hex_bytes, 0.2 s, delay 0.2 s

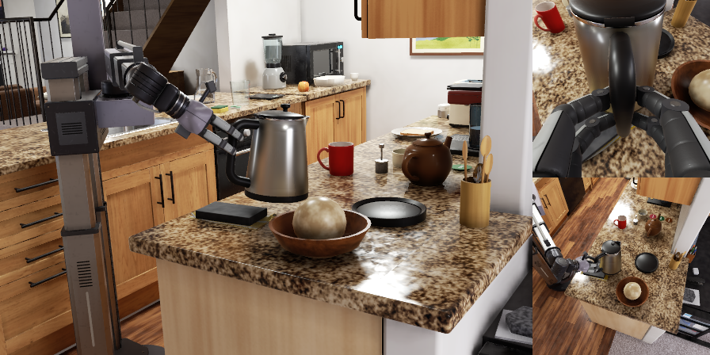R -89 279 1419, 71 62 32, 41 0 -91, 0, tips 19 -7 145, 18 7 146, -18 18 144, -18 -13 144. Camera 1405, -1 25 97, 100 4 0

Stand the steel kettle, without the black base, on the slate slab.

71D6FC6C7800800800FFF80080080080D7FC7F280D80280A8007FD80D
